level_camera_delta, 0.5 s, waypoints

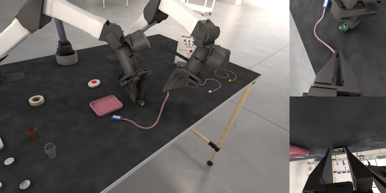R 4 405 544, 46 71 -53, 74 2 67, 35. L 106 349 546, -47 78 -41, -1 46 89, 8. Camera 418, 5 59 81, 100 -8 0

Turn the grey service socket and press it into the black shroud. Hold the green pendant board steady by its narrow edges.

R501500500499497500500 L470506493531452526496
